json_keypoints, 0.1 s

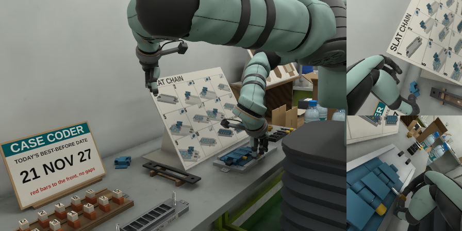R 270 17 16, 1 0 -100, 1 -100 0, 3, tips 15 27 90, 16 46 92, 6 38 53. L 463 268 242, -1 0 -100, -82 57 0, 33, tips 13 -8 92, 13 -70 92, 5 -36 62. Base. Camera -141 850 395, 66 -71 -25, -74 -67 -5
{"right": {"points": [268.6, 17.3, 135.5, 270.2, 28.7, 15.5, 270.4, 6.1, 15.5], "thumb": [14.8, 26.6, 89.9], "index": [15.6, 46.0, 91.7], "middle": [5.5, 37.6, 52.7]}, "left": {"points": [463.8, 268.6, 361.8, 441.5, 283.7, 241.8, 484.9, 253.2, 241.7], "thumb": [13.0, -7.6, 92.1], "index": [12.5, -70.2, 92.1], "middle": [5.2, -36.2, 62.3]}, "base": [0.0, 0.0, 0.000]}

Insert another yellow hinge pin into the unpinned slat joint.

{"right": {"points": [274.4, 17.1, 135.2, 276.1, 27.2, 15.2, 276.3, 7.2, 15.2], "thumb": [15.6, 32.4, 87.6], "index": [16.6, 40.6, 88.8], "middle": [5.5, 37.6, 52.6]}, "left": {"points": [464.0, 268.4, 361.7, 441.5, 283.6, 241.9, 485.1, 253.1, 241.6], "thumb": [13.1, -7.0, 91.8], "middle": [5.2, -36.2, 62.4]}, "base": [0.1, 0.0, 0.000]}
